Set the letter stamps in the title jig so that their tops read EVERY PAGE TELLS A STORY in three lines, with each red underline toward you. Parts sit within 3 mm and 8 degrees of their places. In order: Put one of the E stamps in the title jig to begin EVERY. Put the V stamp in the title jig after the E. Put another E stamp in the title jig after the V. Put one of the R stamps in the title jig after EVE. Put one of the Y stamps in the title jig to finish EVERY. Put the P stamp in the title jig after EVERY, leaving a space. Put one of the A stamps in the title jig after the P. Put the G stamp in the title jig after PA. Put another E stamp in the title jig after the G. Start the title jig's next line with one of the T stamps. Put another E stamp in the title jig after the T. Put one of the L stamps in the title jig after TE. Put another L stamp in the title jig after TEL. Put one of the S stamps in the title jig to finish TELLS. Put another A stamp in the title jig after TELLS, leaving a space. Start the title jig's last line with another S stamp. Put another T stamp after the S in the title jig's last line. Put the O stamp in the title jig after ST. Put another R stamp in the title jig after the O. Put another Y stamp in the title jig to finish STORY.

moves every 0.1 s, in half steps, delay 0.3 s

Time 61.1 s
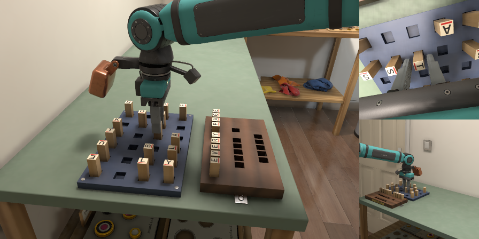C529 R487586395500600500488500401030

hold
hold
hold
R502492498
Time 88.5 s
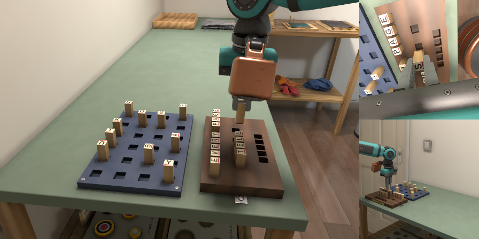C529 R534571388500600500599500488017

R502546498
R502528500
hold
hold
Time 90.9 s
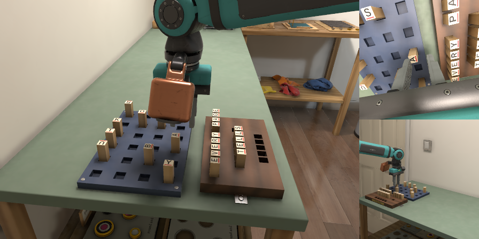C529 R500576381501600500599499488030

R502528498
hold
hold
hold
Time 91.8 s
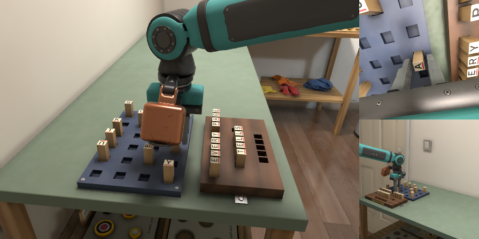C529 R498586381500600500599500488021

R504492499
R504470499
R504444499
R510418504
R519408509
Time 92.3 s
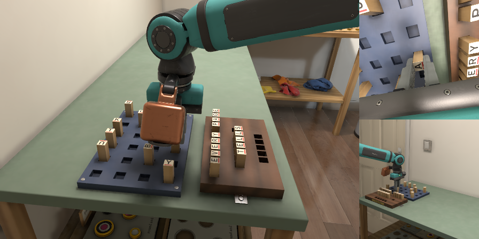C529 R498585381500600500599500488017

R543418521
R569436534
R601460550
R625476562
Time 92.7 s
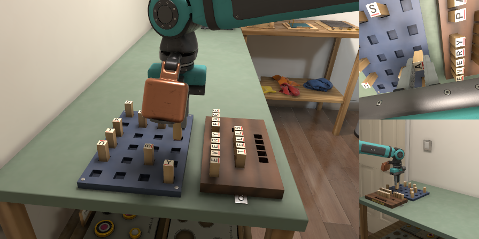C529 R500574382500600500599500488017

R640488570
R642494571
R624502561
R596508547
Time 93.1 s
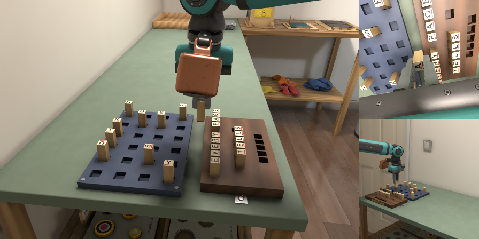C529 R518568391500600500599500488017

R560508528
hold
hold
hold
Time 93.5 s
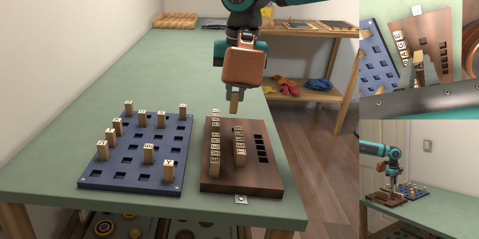C529 R535569399500600500599500488017

hold
R502532500
R502564500
R502582500
R502576500
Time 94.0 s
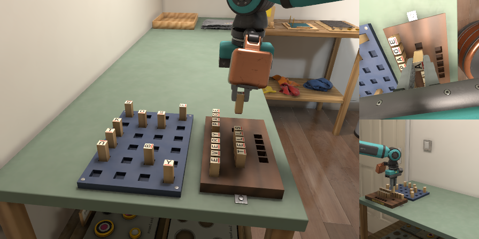C529 R536569400500600500599500488017

R502560498
R502546498
R502528498
hold
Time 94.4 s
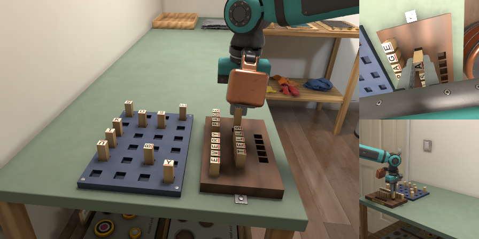C529 R536581400500600500599500488017

R502502500
hold
hold
R502500500500500500513
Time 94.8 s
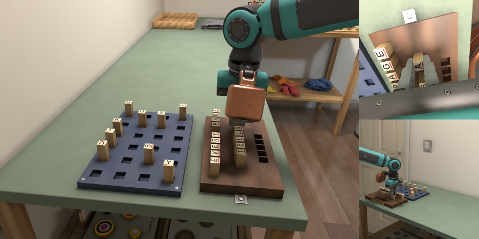C529 R536586400500600500599500488017

hold
hold
hold
R502482498
R502456498
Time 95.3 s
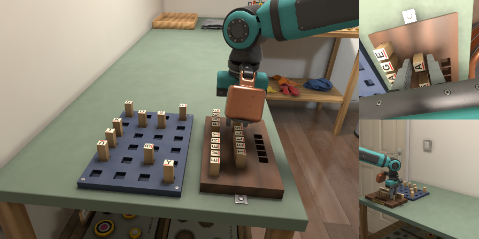C529 R536586400500600500599500488030

R490436500500514502500
R465434504500536500500
R431448511500568500500
R398466515500596500500
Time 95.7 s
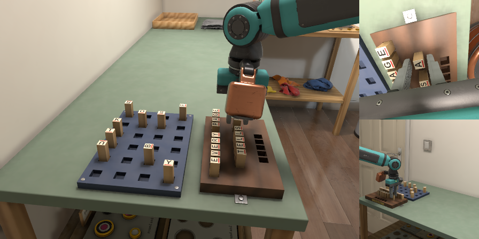C529 R536582400500600500599500487030

R377478518500618500500
R367488518500628500500
R363494519502634500500
R359496519502638502500
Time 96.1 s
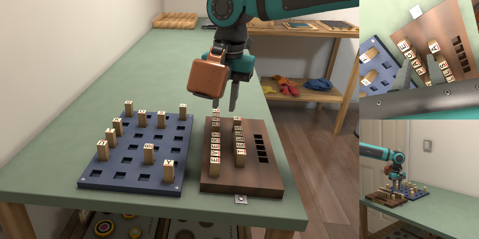C529 R522575402500600500583499445030

R367502518502630502500
R388510516502610502500
R419524513500580502500
R452542506500548502500
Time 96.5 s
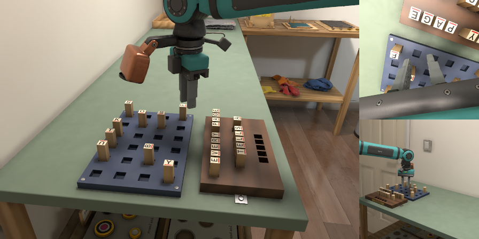C529 R500574406501600500524500403030

R479554503
R494552499
R500542500
R502524498
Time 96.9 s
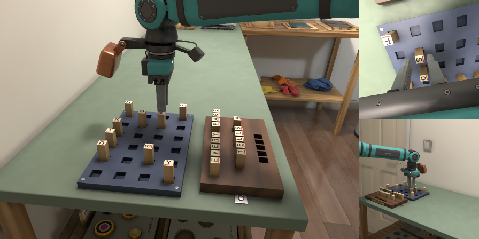C529 R489580407500600499488499401030

hold
hold
hold
R502496500500500500470
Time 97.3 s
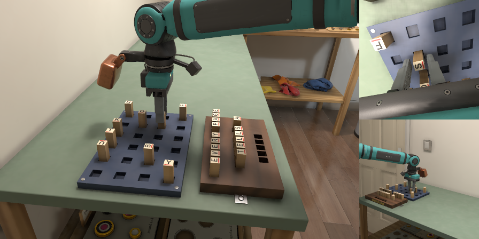C529 R489586407500600500488500401030

hold
hold
hold
hold
R502476498
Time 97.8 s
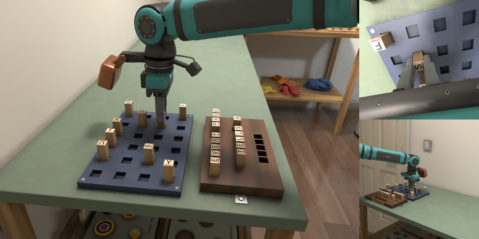C529 R489586407500600500488500401017

R504450499
R509422495
R516406490500498500500
R536414478500482500500
R559430461500460500500
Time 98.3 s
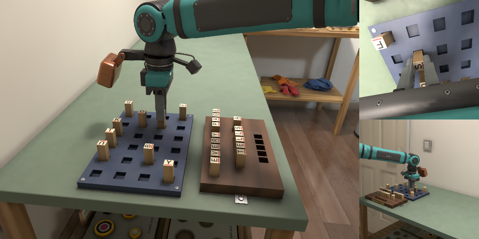C529 R489584407500600500488500401017

R589452442500432500500
R614472426500410500500
R628486416500398500500
R635494411500392500500
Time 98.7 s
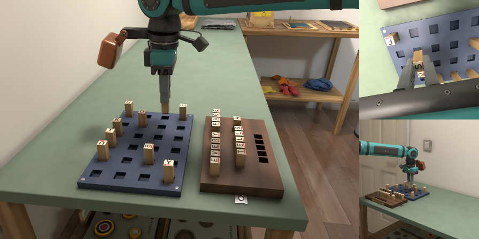C529 R494570403500600500500500400017

R637496410500390500500
R637498410500390500500
R639498410500390498500
R637498411498392498500
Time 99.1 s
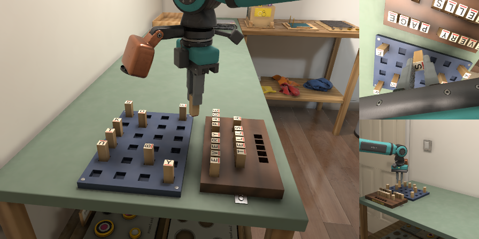C529 R514567390500600500553501415017

R619502423498404498500
R595508439498424498500
R562508460498450500500
R532506479
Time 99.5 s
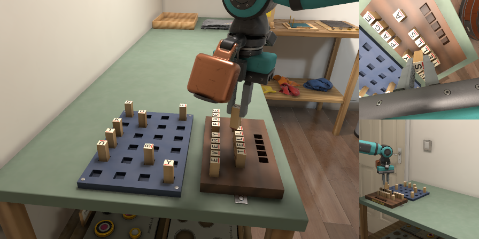C529 R535567376500600501592501461017

hold
hold
hold
hold
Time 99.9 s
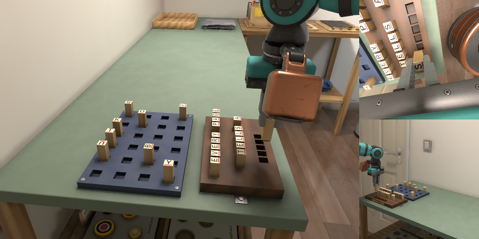C529 R545569370500600500599500487017

R504532499
R504564499
R504582499
R502576500
R502558500
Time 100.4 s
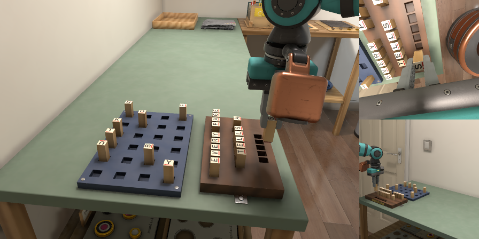C529 R545571369500600500599500488017

R502544498
R502526498
R502514498
hold
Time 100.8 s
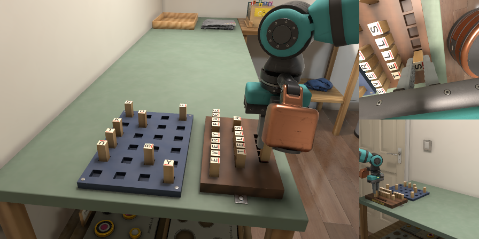C529 R545583370500600500599500488017

hold
hold
R502498500500500500513
hold
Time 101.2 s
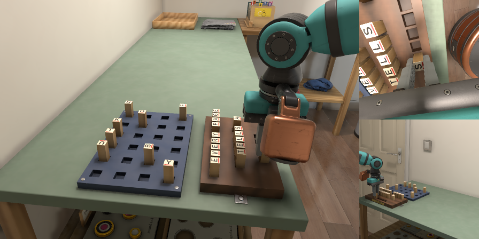C529 R545586369500600500599500488017

hold
hold
R502484498
R502458498
R488440502500508500500
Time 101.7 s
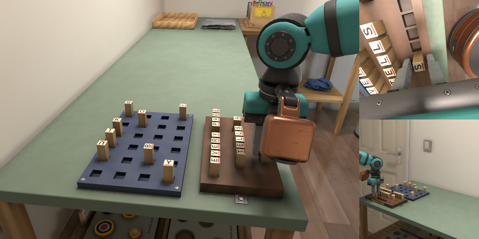C529 R545586370500600500599500488030

R458436507500524500500
R416448516500546500500
R374464523500568500500
R347478529500582500500
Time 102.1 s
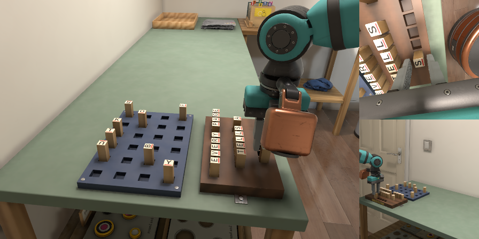C529 R544580370500600500599500486030

R333488531500590500500
R326494532502592500500
R324498531502594500500
R324498531502594502500
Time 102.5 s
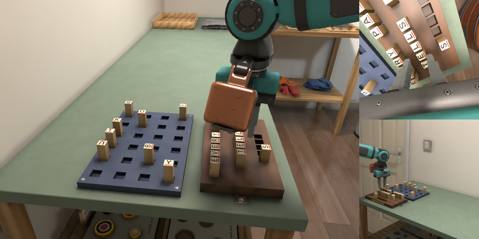C529 R525574374500600500588499452030

R324498531500594502500
R326498532500594502500
R326498532500594502500
R341504528502586502500
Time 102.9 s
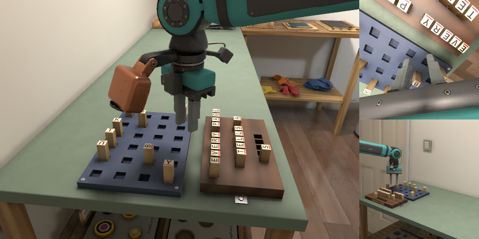C529 R497574379501600500552499415030

R370514523502570502500
R412528518502550502500
R452546510
R479552503
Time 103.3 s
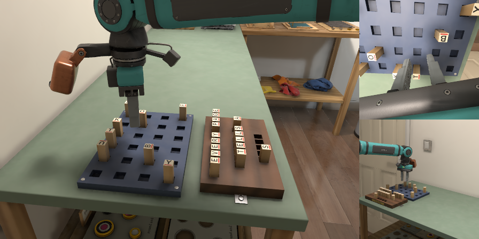C529 R473574383501600499510499400030

R494552499
R500536500
R502520500500500500500
hold
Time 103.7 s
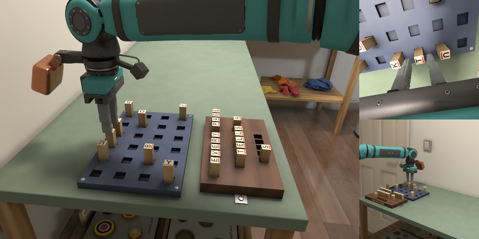C529 R461582385500600500488500401030

hold
hold
hold
R502496498500500500470
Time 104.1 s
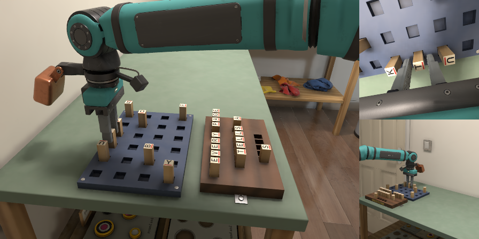C529 R461586385500600500488500401030

hold
hold
hold
R504482501
R502458500
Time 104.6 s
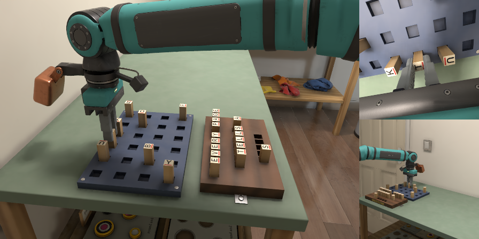C529 R461586385500600500488500401017

R506430499
R515410496
R536408494500490500500
R566422493500472500500
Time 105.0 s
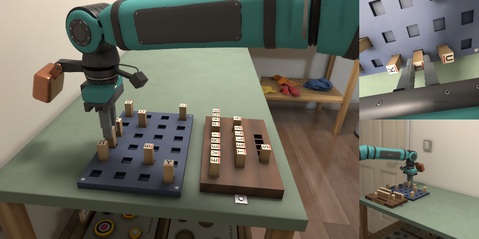C529 R461581385500600500488500401017

R601446489500450500500
R635468484500430500500
R657484482500418500500
R670492480500410500500
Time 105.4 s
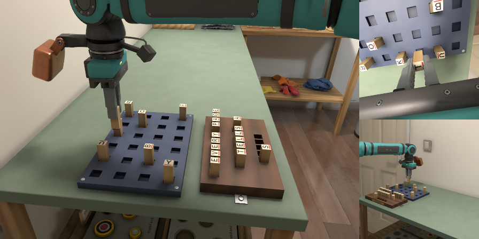C529 R469569384500600500500500400017

R672496480500408500500
R674496479500408500500
R674496479500408500500
R674498479500408498500
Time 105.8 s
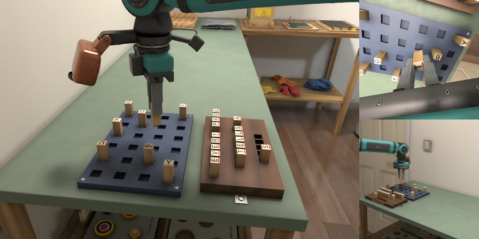C529 R494567381500600500546500411017

R674498479500408498500
R672498480500408498500
R657500482498416498500
R630506485498432498500
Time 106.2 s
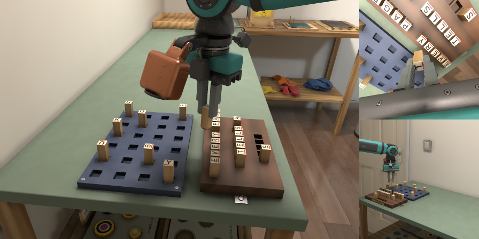C529 R521568378499600501583501445017

R589508489500452498500
R550506494
hold
hold
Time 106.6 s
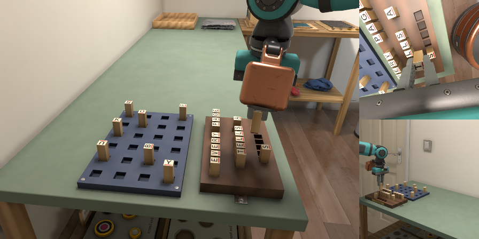C529 R542568376499600500598501480017

hold
hold
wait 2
R502532498
R502564498
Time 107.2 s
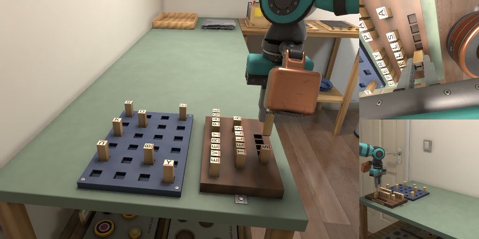C529 R546569375500600500599500488017

R502582498
R502578498
R502560498
R502546498
R502528500
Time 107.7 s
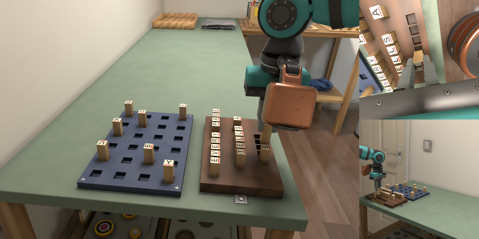C529 R546578375500600500599500488017

hold
R502502500
hold
hold
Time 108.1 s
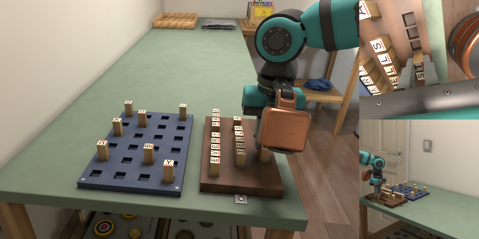C529 R546586375500600500599500488017

R502498498500500500513
hold
hold
hold
R502482500
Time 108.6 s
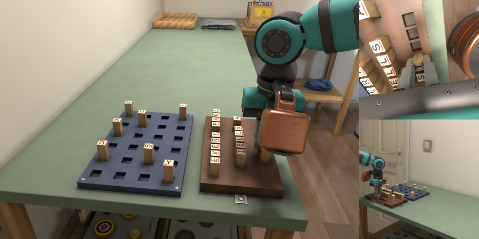C529 R546586375500600500599500488030

R502456500
R489438506500508500500
R467436517500524500500
R432450533500544500500
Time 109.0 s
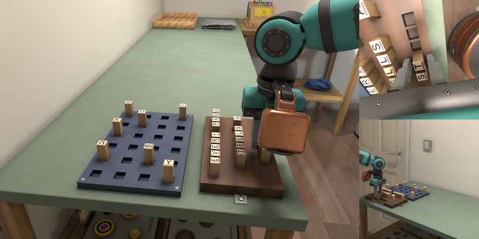C529 R546584375500600500599500488030

R398466550500566500500
R374478560500582500500
R361488566500590502500
R357494567500594502500
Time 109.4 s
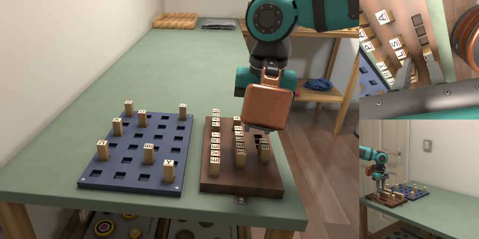C529 R537575380500600500595500469030

R357498569500594502500
R357498569502594502500
R357498569502594500500
R357498569502594500500
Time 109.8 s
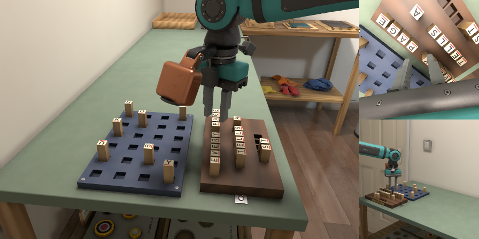C529 R515574390500600499567499426030

R357498569500594500500
R370504563502586502500
R394514551502570502500
R427528534502548502500
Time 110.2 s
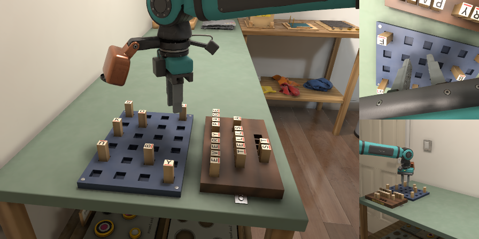C529 R494574400501600500528499404030

R461546518
R485554508
R498550502
R502536500
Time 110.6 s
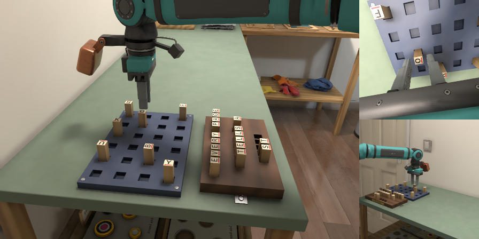C529 R477578408500600500489500401030

hold
R502508498
hold
R502498498500502500500
